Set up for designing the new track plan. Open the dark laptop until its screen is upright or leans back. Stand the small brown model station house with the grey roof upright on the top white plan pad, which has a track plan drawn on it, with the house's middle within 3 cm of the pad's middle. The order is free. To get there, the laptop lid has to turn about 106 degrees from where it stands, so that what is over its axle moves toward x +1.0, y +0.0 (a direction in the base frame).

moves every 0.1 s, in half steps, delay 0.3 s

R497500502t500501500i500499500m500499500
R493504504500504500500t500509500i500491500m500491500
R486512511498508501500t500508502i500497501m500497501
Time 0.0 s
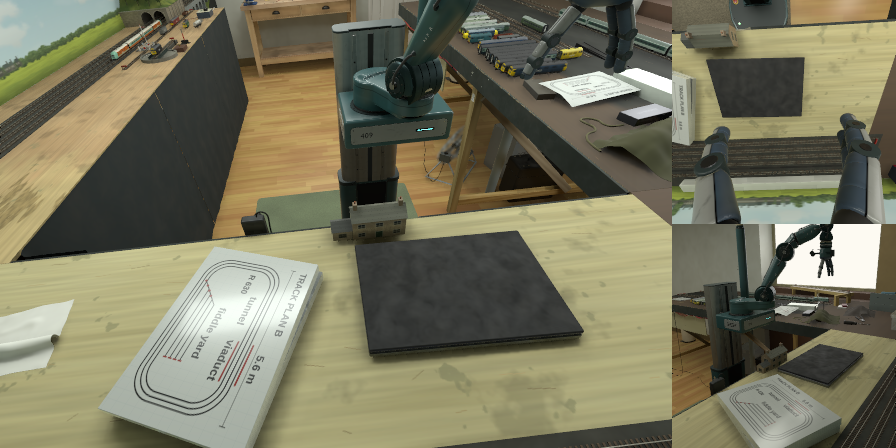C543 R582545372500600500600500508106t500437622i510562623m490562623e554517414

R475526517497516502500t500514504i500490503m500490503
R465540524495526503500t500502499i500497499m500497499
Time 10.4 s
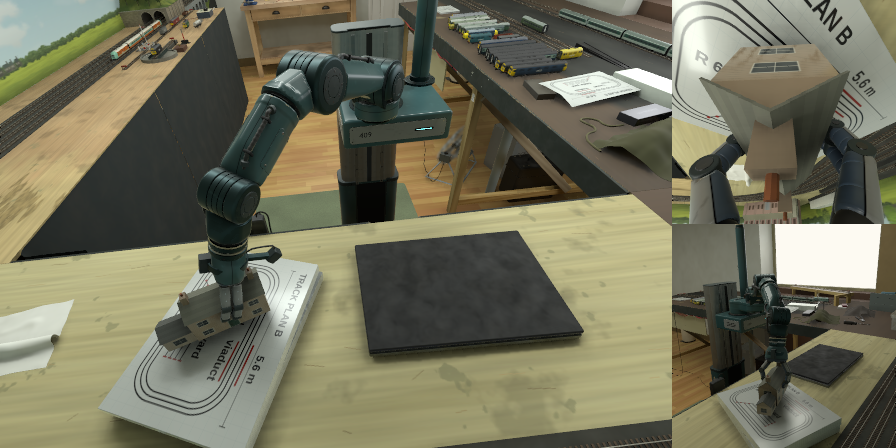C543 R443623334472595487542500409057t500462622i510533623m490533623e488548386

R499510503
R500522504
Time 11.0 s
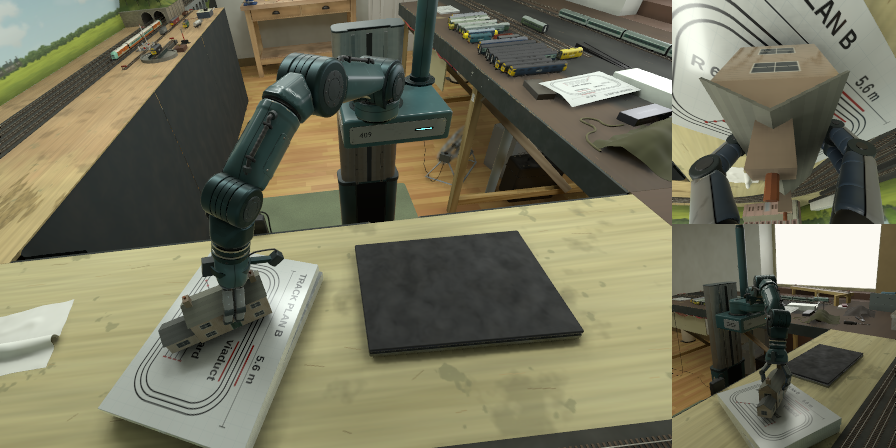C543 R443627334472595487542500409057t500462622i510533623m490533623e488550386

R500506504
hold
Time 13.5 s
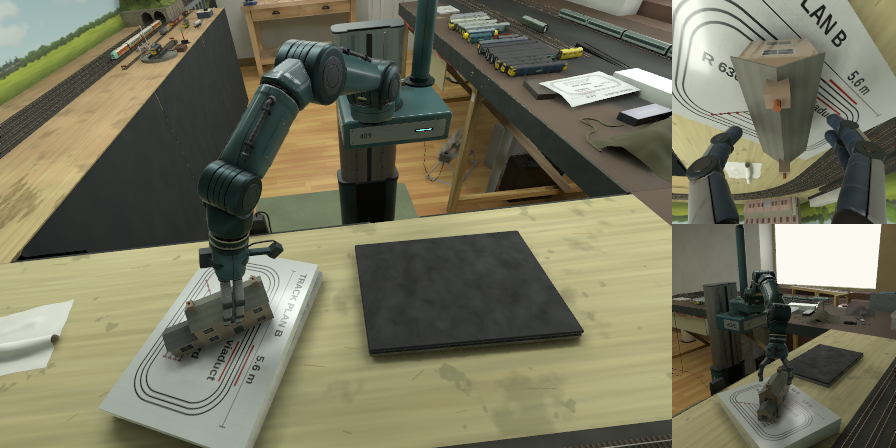C543 R444616334472595486542499409079t500452623i510546623m490546623e490539389

R593520553484506486500t500508491i500492493m500492493
R594524555487506487500t500510489i500497498m500497498
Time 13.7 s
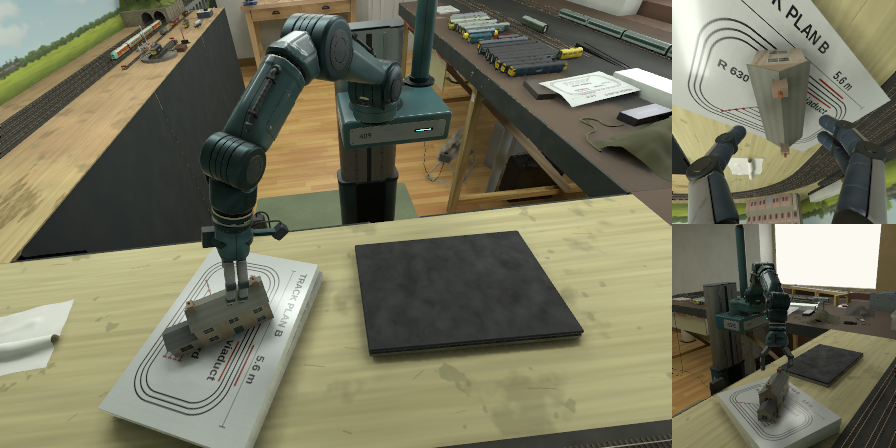C543 R451609338474595483540494408068t500455623i510537619m490537619e495531394

R594524555487506487500t500510490i500498499m500498499
R593524553484508486500t500507496
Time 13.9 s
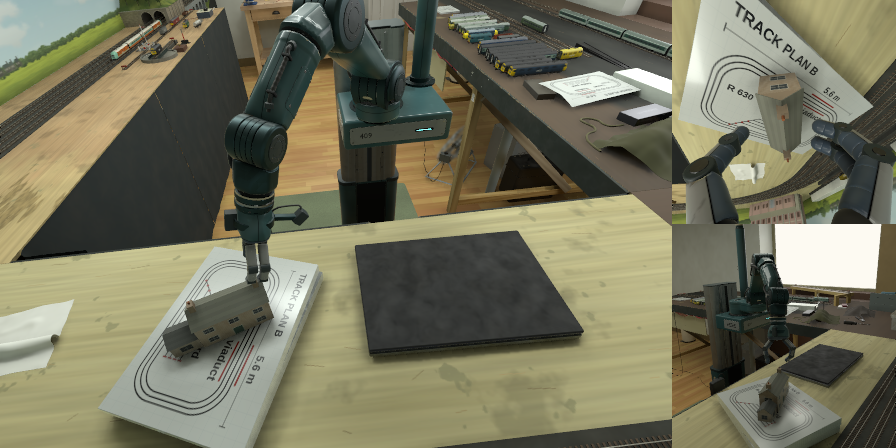C543 R462611343478595478537487408055t500460619i510529610m490529610e501525399

R571520544488506488500t500500505i500496499m500496499
R541512529495502491500t500494505i500499500m500499500
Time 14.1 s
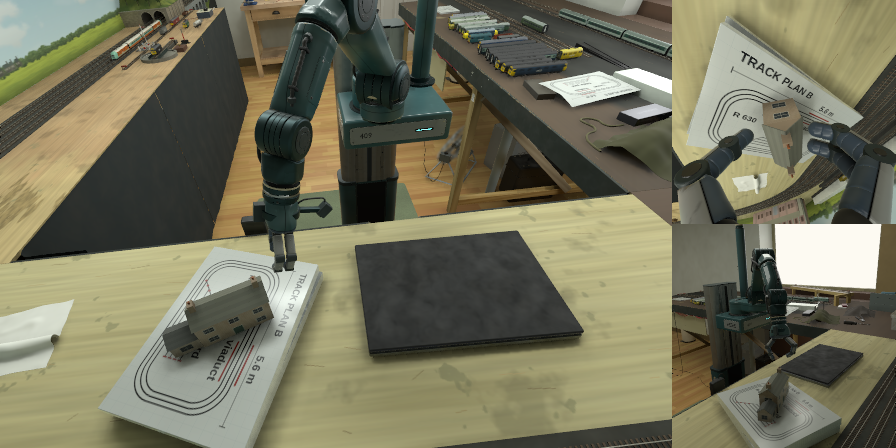C543 R472613349482595473535480408047t500467612i510528610m490528610e506521403

R525508518497502495500t500500497
R523508514497502495500m500501500
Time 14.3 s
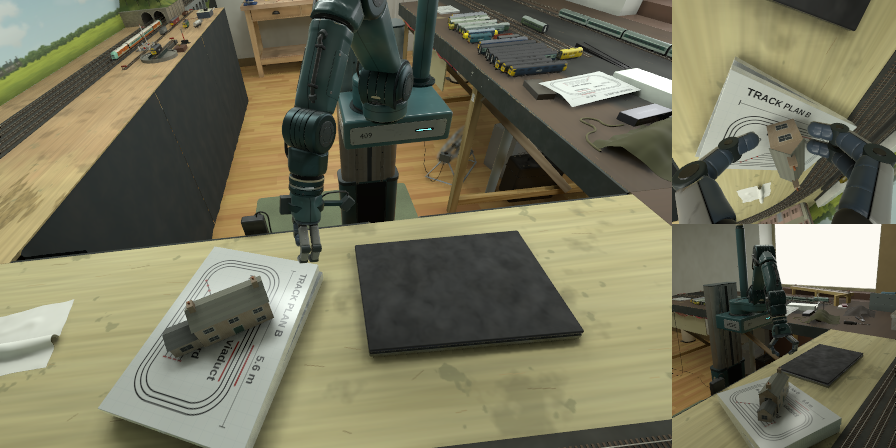C543 R480615353485594469532474409042t500470609i510527609m490527609e508519405

R524506513495502496500t500504496i500501500
R521506515495502496500t500503499
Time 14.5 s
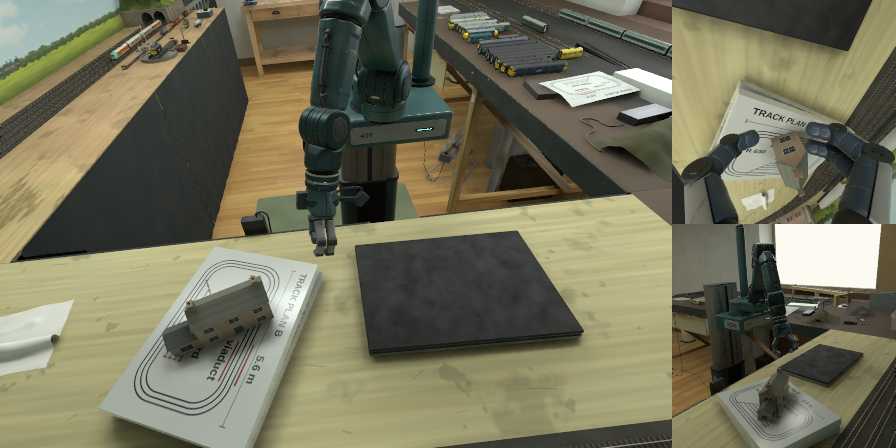C543 R486616356487593466530471409044t500467613i510526609m490526609e508517407

R520506518
R523506519497502495500e476500515
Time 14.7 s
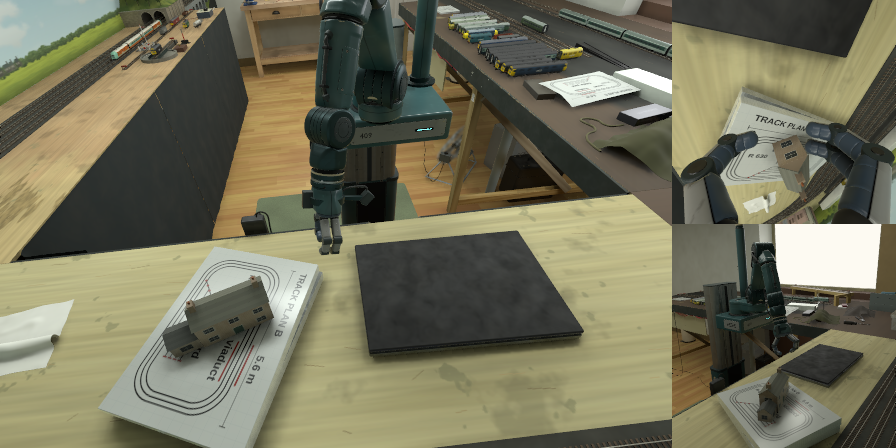C543 R489617357488593465528469409042t500470609i510526609m490526609e507516407

R533508520494502494500
R539510526494502494500
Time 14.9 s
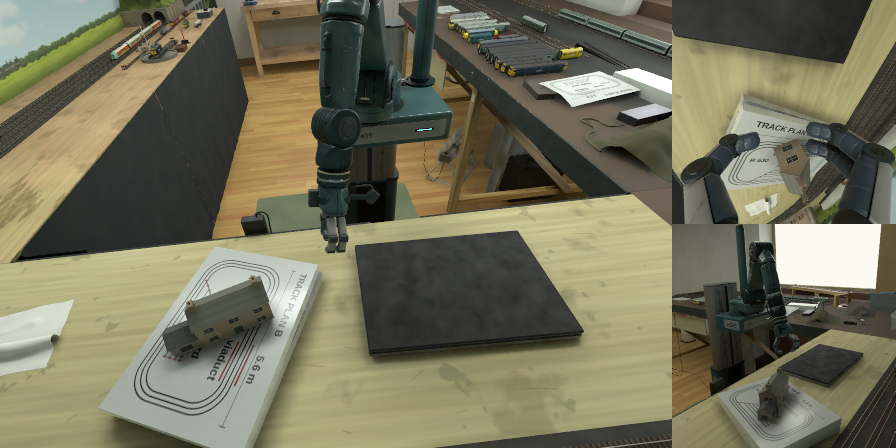C543 R491618359489592464527468409040t500471608i510526609m490526609e505516409

R542508526493502492500
R544508522491502494500
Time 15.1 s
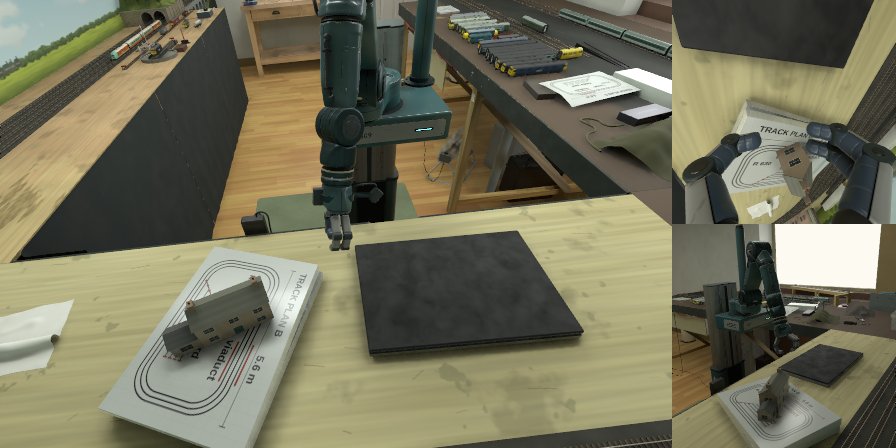C543 R493619361490592462526466410040t500472608i510527609m490526609e502516410

R551510525491502494500
R569516537489502490500
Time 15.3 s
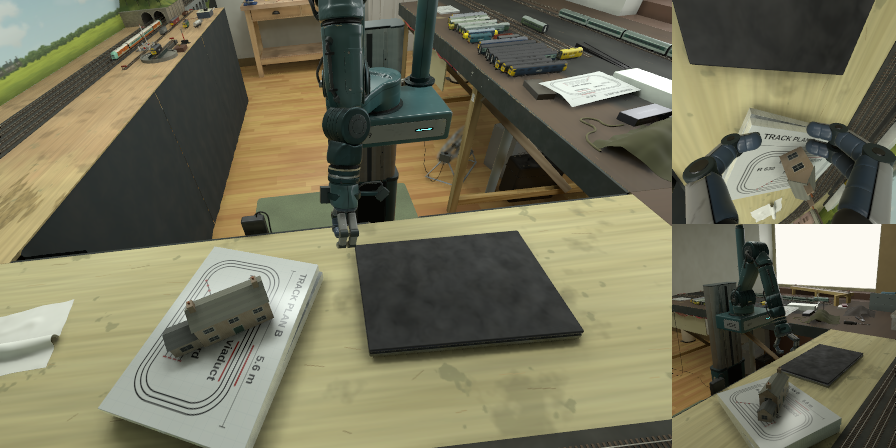C543 R496620363491592461524464410040t500472608i510527609m490526609e502517412

R587520548486504488500e540518527
R595522552484506486500
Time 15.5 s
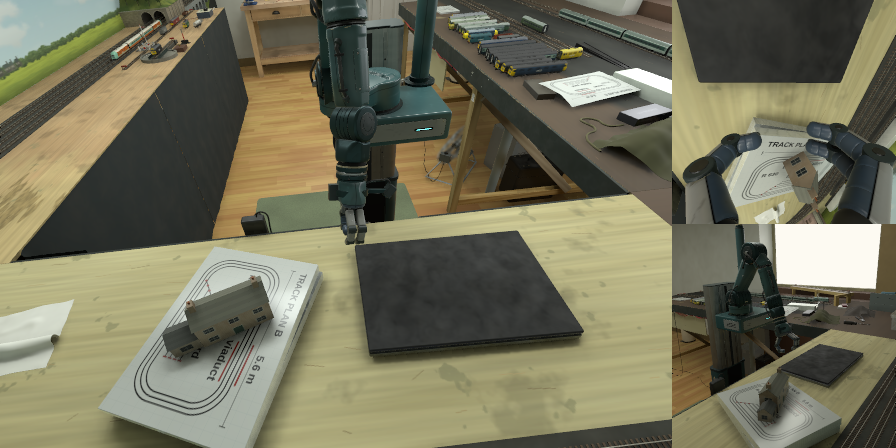C543 R501621365492590458522461411040t500472608i510527609m490526609e502517413

R594526555486506488500
R592530552488504488500e563538539
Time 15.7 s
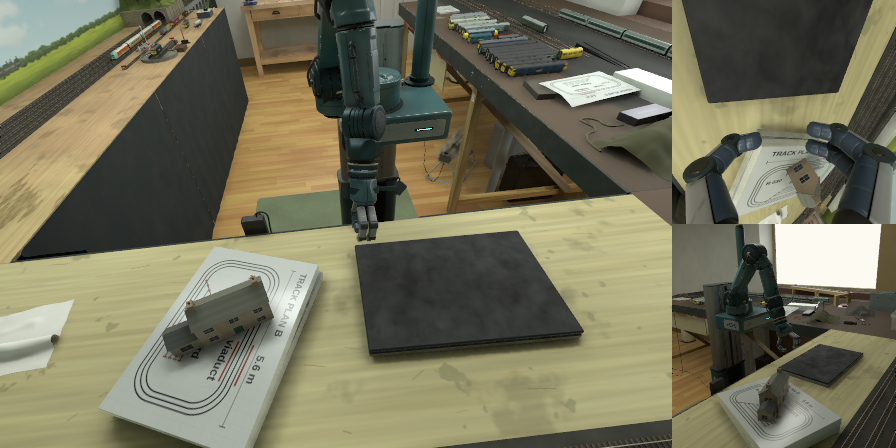C543 R510623370495588454519455413040t500472608i510527609m490526609e507520417

R589534547488504488500e562542544
R584538550489504490500
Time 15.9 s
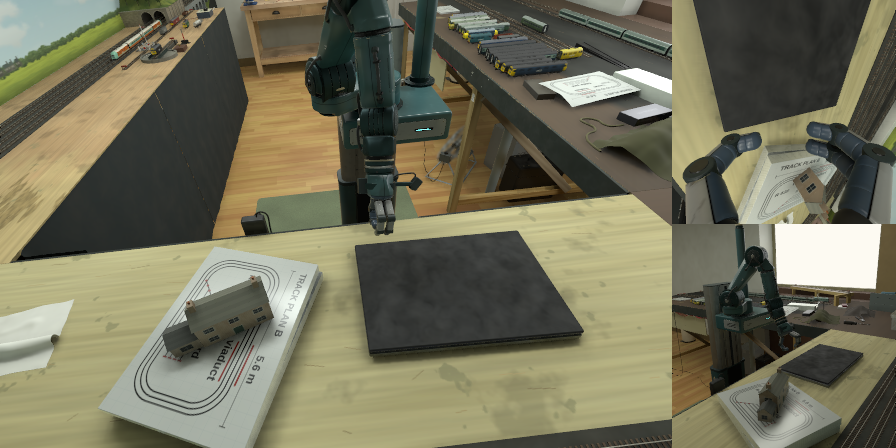C543 R521626376498586448515449415040t500472608i510527609m490526609e516523418

R579540546493502492500
R573540540494502494500
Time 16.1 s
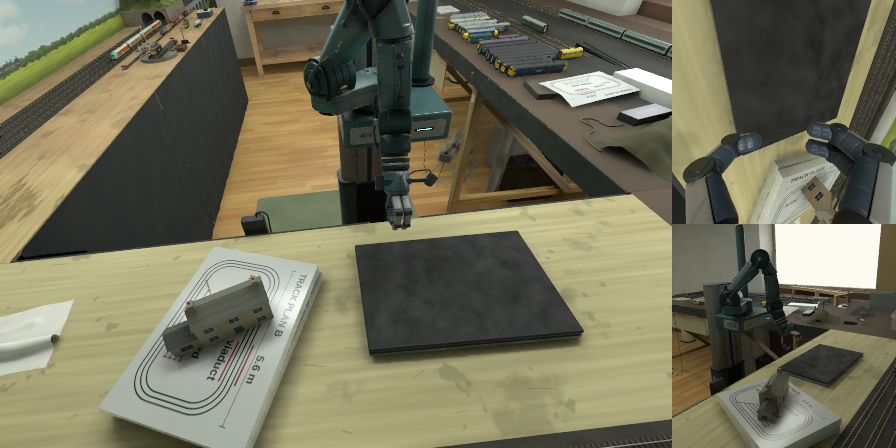C543 R528628379499584445512446417040t500472608i510527609m490526609e519525421

R562536533494502494500
R541526524e550524514
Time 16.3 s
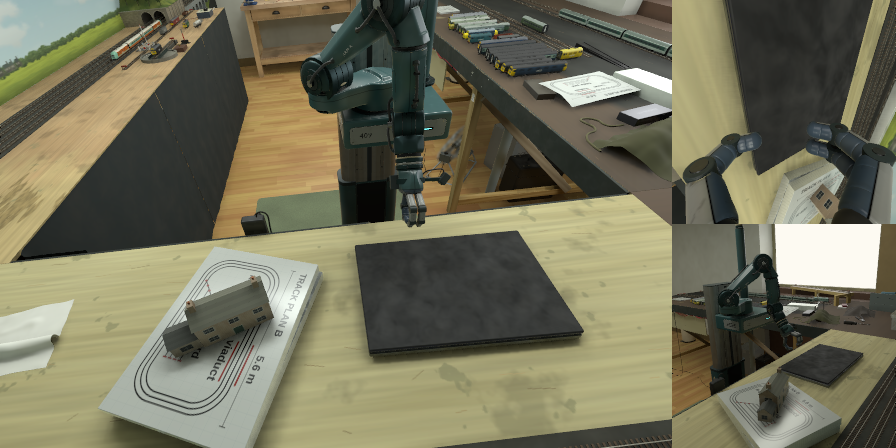C543 R539633386501581441508441420040t500472608i510527609m490526609e532532426

R521514515e537514503
R508504505
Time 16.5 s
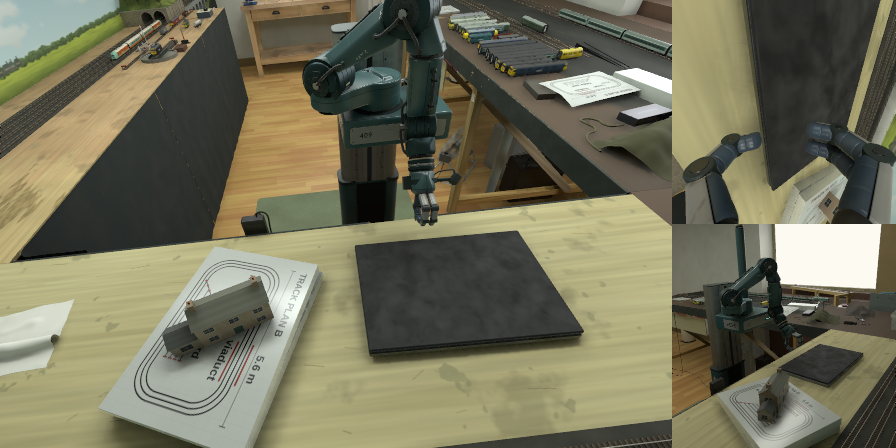C543 R547638390502579439506439421040t500472608i510527609m490526609e540537429

R500500500499500498500
hold
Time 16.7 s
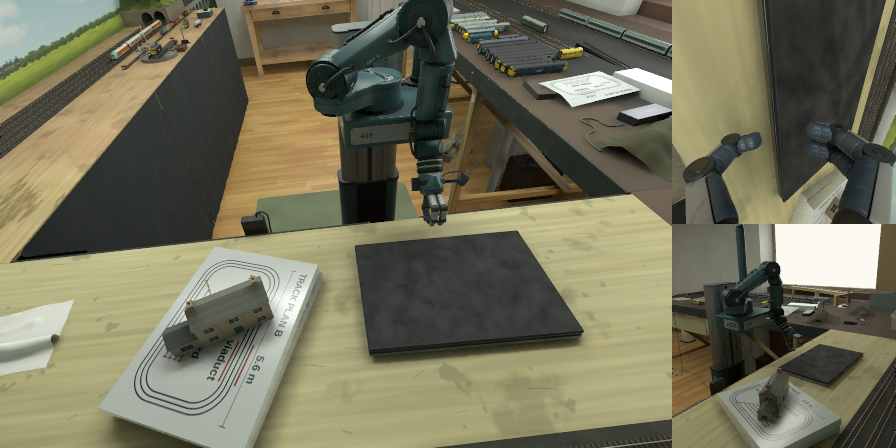C543 R551640392503579439505438421040t500472608i510527609m490526609e542538429

R497500502
hold
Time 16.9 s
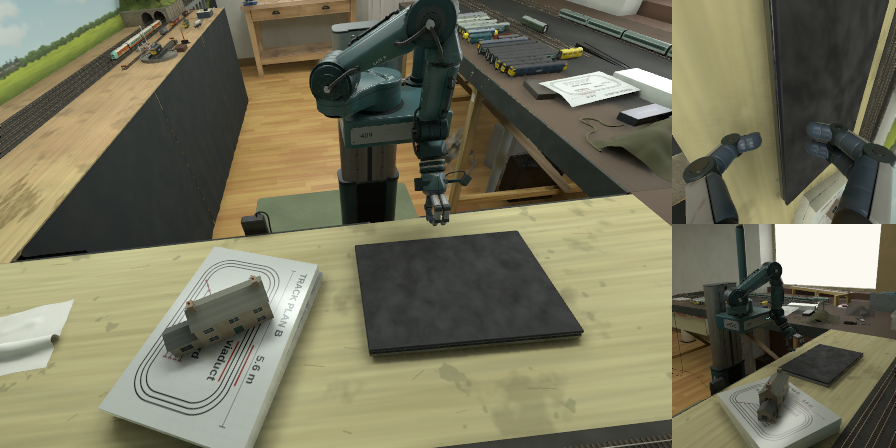C543 R552640392503579439505438421040t500472608i510527609m490526609e544539429

R497502499
R499506494
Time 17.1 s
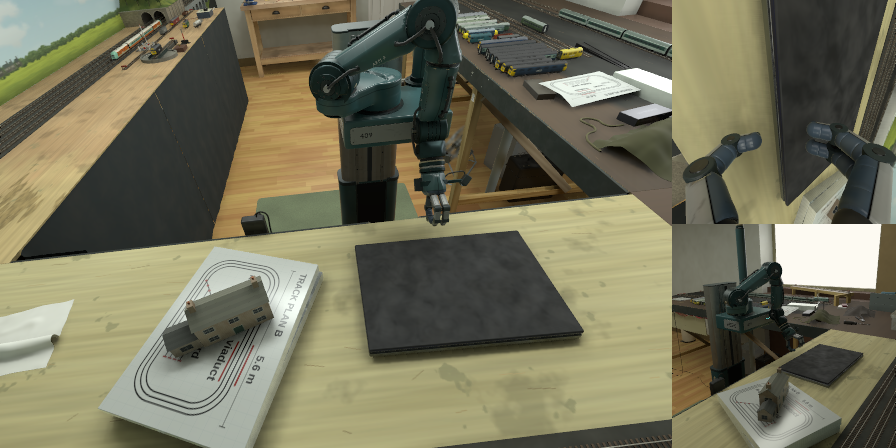C543 R552640392503579438504438422040t500472608i510527609m490526609e544539429

R499512487502500499500
R497520480
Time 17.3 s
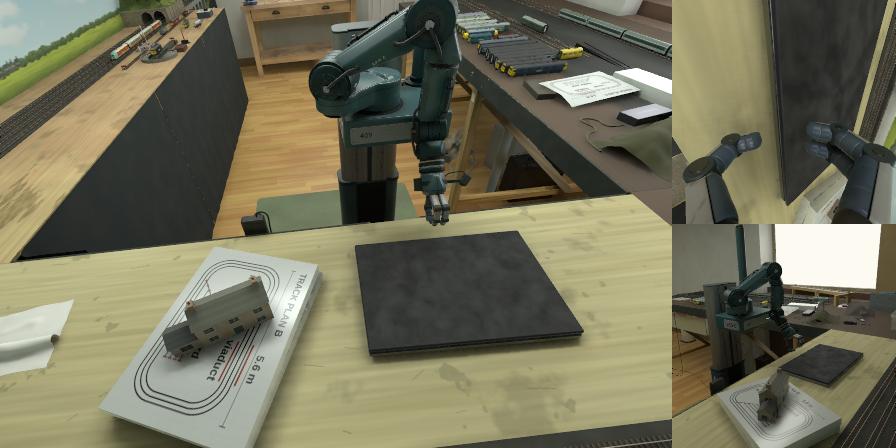C543 R552641392503579438505438422040t500472608i510527609m490526609e544539429

R498526478
R500522477
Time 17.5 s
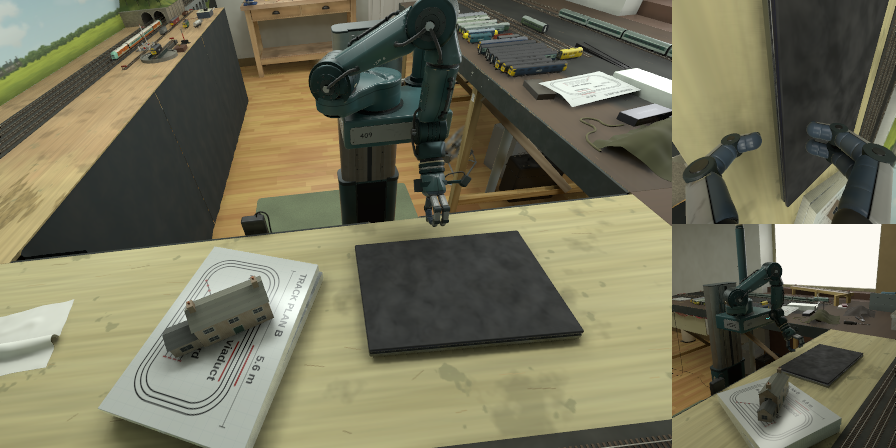C543 R552642391503579438505438421040t500472608i510527609m490526609e544540428

R500516477
R499508479
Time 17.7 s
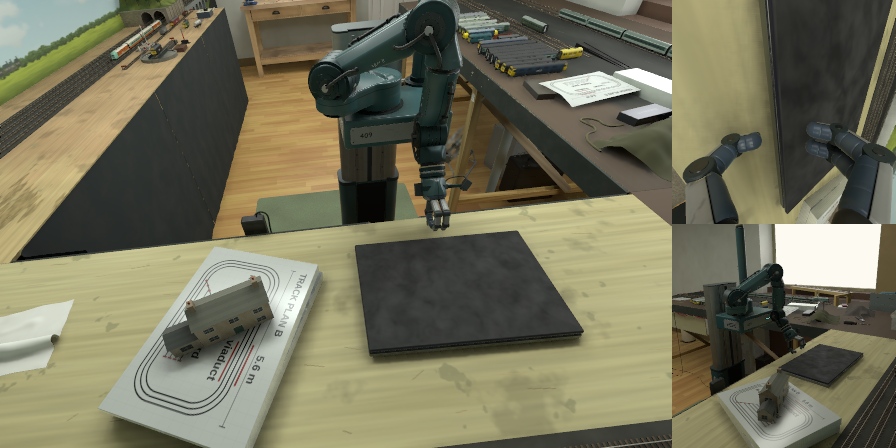C543 R552644389504579439504439421040t500472608i510527609m490526609e545543425

R499504482
R498504485
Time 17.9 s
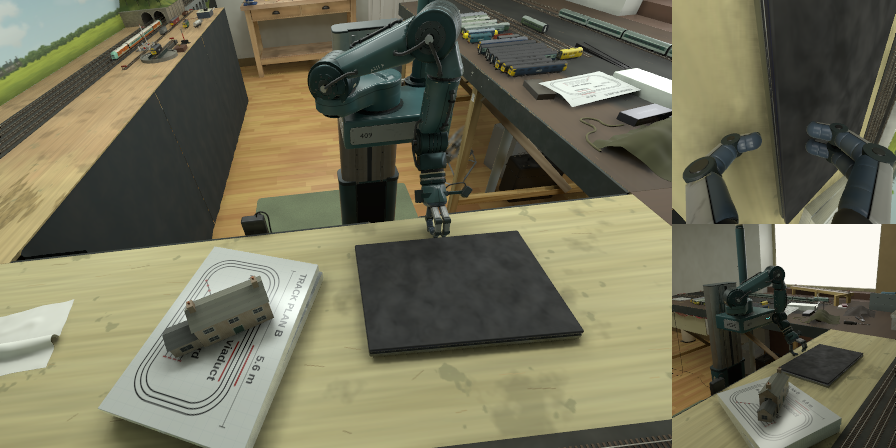C543 R552646387504579439504439421040t500472608i510527609m490526609e545544424

R499502487
R499500491
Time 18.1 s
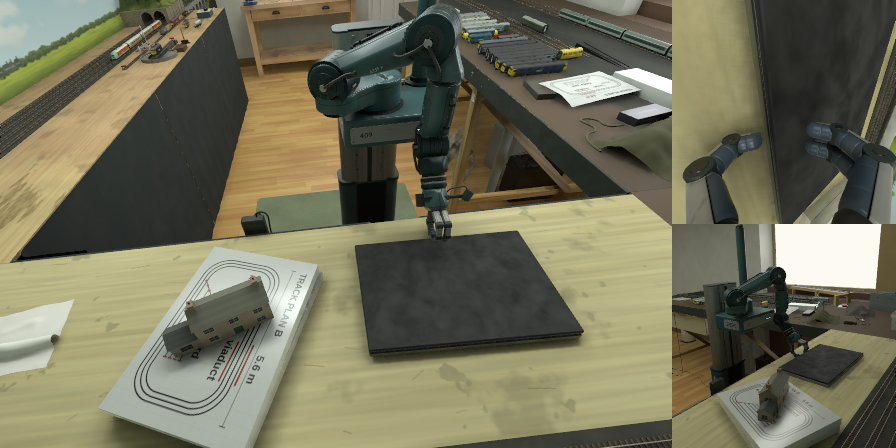C543 R552647384504579439504439421039t500473608i510527609m490526609e544545421

R499498491
R499494494
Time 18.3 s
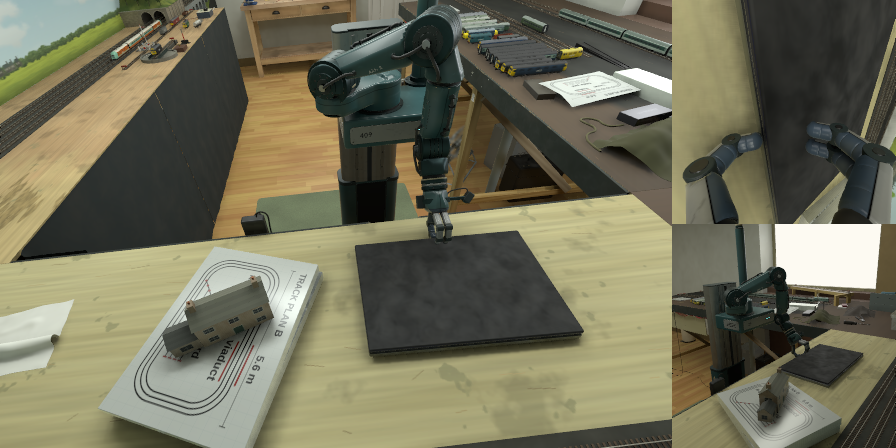C543 R552647383504579439504439421039t500473608i510527609m490526609e544545421

R499490494
R500486496
